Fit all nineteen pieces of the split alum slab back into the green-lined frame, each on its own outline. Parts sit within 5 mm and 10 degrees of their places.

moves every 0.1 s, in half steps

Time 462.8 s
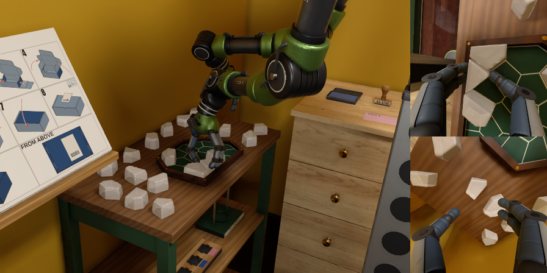C523 R523629619500600500408500461069t500456645i512542647m488543647e583553578 L509643541508587451418534546034t500526645i512475646m488475647e553558487

R523500477499500506500m500490500 Lt500499500i500501500m500501500
R546504455497500510500t500505500m500495500 L505498497t500501500i500498500m500498500
R569504434496500515500t500505500i500495500m500495500 L505496497t500503500i500497500m500497500
R589508415494500516500t500505500i500495500 L505490497
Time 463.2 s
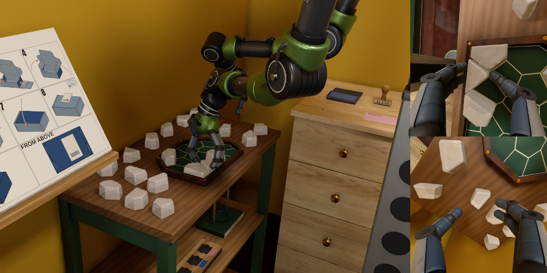C523 R530630612495600498408495461056t500462645i512537647m488535647e592557573 L509643541508587451418534546038t500528645i512473647m488473647e554558487

R598508406493500517500t500501500i500499500m500498500 L505478497
R594512411493500515500t500504499i500496499m500495499 L502458496i500498500m500498500
R579514424494500512500t500502500i500498500m500499500 L497440490503498500500m500499500
R555516446t500504499i500497499m500497499 L486432470513494501500i500499500
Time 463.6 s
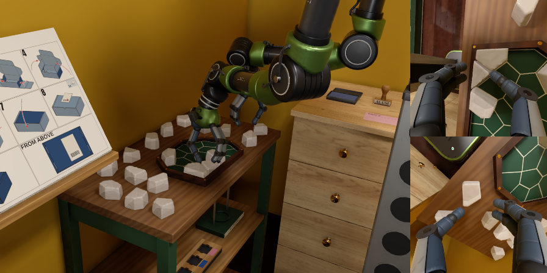C523 R544632598487599495409486461050t500466645i512533646m488532647e613561564 L510636540508587452418533546041t500529645i512471647m488471647e555559484

R533514467t500501500i500499500m500501500 L474436443522488504500
R514508482498500501500 L455456399539480509500t500501501
R506504491 L442474367551474513500
L435490347559470517500
